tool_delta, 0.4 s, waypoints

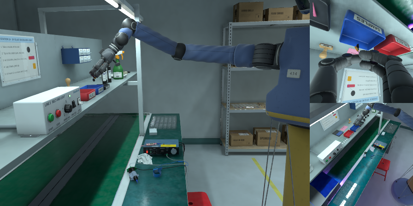R -352 139 1428, -64 73 -25, 37 0 -93, 0, tips 0 -11 159, 15 3 156, -15 6 158. Camera 722, -1 21 98, 100 3 0

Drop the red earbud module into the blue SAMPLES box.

R500498528t500504497i500501503m500500500
